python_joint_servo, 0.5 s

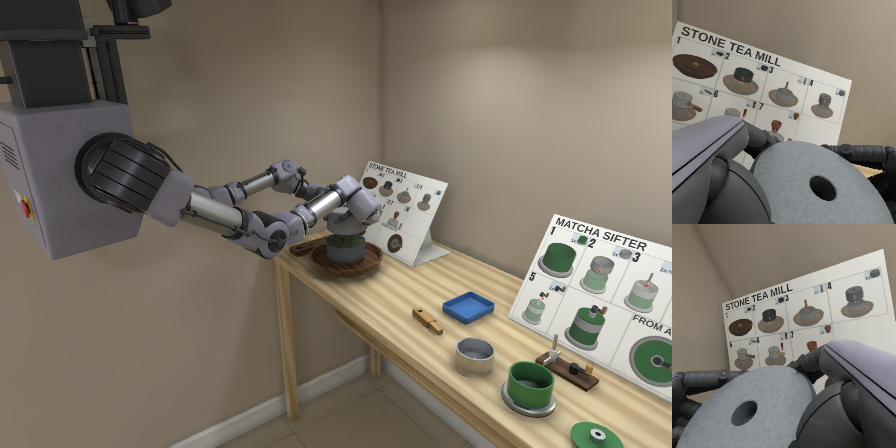R joints 49 -8 53 37 -53 21, 752 -30 190, 7 83 -56, 100 -10 -2, 96, tips 6 -24 116, 27 113 121, 5 107 125, -11 41 63, -27 38 57. L joints 49 -10 52 33 -54 21, 752 22 190, 6 -80 -59, -100 -9 2, 96, tips 5 21 118, 27 -113 121, 5 -107 125, -11 -41 62, -27 -38 57. Torso joints 578. Base. Camera -214 -976 688, 64 68 -36, 72 -69 -3
right.servo_j([0.851, -0.142, 0.918, 0.652, -0.928, 0.358])
right.gripper.move(0.096)
right.move_thumb(0.006, -0.024, 0.116)
right.move_index(0.027, 0.113, 0.121)
right.move_middle(0.005, 0.107, 0.125)
right.move_ring(-0.011, 0.041, 0.063)
right.move_little(-0.027, 0.038, 0.057)
left.servo_j([0.864, -0.166, 0.907, 0.585, -0.936, 0.368])
left.gripper.move(0.096)
left.move_thumb(0.005, 0.021, 0.118)
left.move_index(0.027, -0.113, 0.121)
left.move_middle(0.005, -0.107, 0.125)
left.move_ring(-0.011, -0.041, 0.062)
left.move_little(-0.027, -0.038, 0.057)
torso.move(0.578)
base.move(0.000, 0.000, 0.000)

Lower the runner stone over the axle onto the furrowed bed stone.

right.servo_j([0.893, -0.155, 0.752, 0.719, -0.839, 0.250])
right.move_thumb(0.015, -0.005, 0.125)
right.move_index(0.026, 0.102, 0.125)
right.move_middle(0.005, 0.101, 0.126)
right.move_ring(-0.011, 0.040, 0.063)
left.servo_j([0.903, -0.178, 0.742, 0.654, -0.834, 0.258])
left.move_thumb(0.015, 0.004, 0.125)
left.move_index(0.026, -0.102, 0.126)
left.move_middle(0.005, -0.100, 0.126)
left.move_ring(-0.011, -0.040, 0.063)
torso.move(0.579)
